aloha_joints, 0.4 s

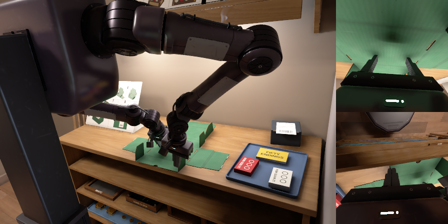R joints 63 60 -120 119 -24 -34 126, 305 -168 852, 20 22 -95, -2 97 22, 0. L joints 27 14 -73 79 -6 -65 78, 466 -32 818, 48 -1 -88, 2 100 0, 80. Torso joints 866. Base. Camera -371 -579 1368, 79 50 -35, 49 -86 -12
[0.471, 0.238, -1.277, 1.382, -0.113, -1.134, 1.369, 0.73, 1.101, 1.054, -2.091, 2.080, -0.416, -0.586, 2.192, 0.00, 0.866, 0.000, 0.000, 0.000]

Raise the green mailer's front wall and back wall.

[0.469, 0.234, -1.278, 1.357, -0.118, -1.110, 1.365, 0.73, 1.199, 1.037, -2.009, 2.045, -0.590, -0.492, 2.296, 0.05, 0.865, 0.000, 0.000, -0.001]
